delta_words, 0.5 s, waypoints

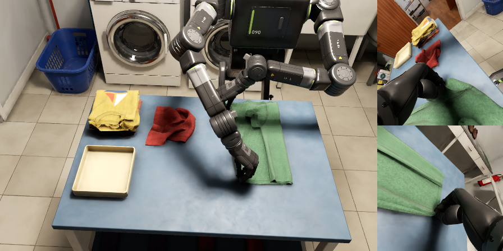R 200 994 714, -13 98 -12, 95 9 -29, 0, tips 13 40 125, 22 49 125, 4 52 127, -12 48 121, -28 48 110. L 167 964 1019, 8 100 0, 100 -8 3, 0, tips 17 -41 125, 22 -55 127, 4 -48 126, -12 -47 121, -27 -49 109. Base. Camera 1034, 1 73 69, 100 -2 0

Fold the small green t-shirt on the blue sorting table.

R right 8 up 8 tipleft 6t509546470i495474485m501483491r500500500l500500500 L right 35 up 20 tipaway 1 ccw 1 tipleft 15t505455470i497530484m501515490r500500500l500500500 B501501500
